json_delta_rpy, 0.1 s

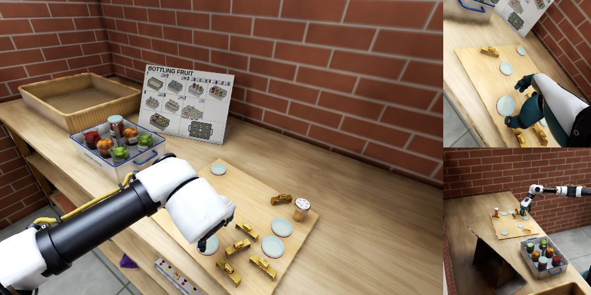R 407 -719 76, 0 0 -100, 100 5 0, 68, tips 15 5 125, 24 88 125, 6 88 125, -10 40 66, -22 39 60. Base. Camera 112 -816 525, 80 20 -56, 27 -96 4

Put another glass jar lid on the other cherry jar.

{"arm": {"position": {"x": 0.1, "y": 0.0, "z": -4.2}, "grip": 0.68, "thumb": {"thumb_x": -0.1, "thumb_y": 3.3, "thumb_z": 0.0}, "index": {"index_x": 0.0, "index_y": -1.7, "index_z": 0.0}, "middle": {"middle_x": 0.0, "middle_y": -1.2, "middle_z": 0.0}}}
